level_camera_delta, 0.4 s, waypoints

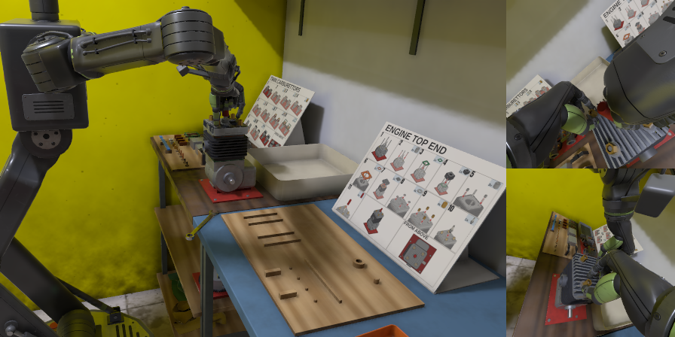R -90 317 1240, -4 98 17, 5 -17 98, 7, tips 16 32 124, 16 63 125, 7 44 65, -10 41 58, -22 41 53. L -50 321 1331, 8 100 -4, -98 6 -21, 7, tips 14 -31 125, 16 -64 125, 6 -43 74, -10 -40 66, -21 -40 59. Base. Camera 559, 2 35 94, 100 -4 0

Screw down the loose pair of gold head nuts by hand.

R500501499501495500501t500499500i500500500m500499508r500499505l500499504 L500501500500496500501t501501499i500500500m500500500l500500500 B500500500
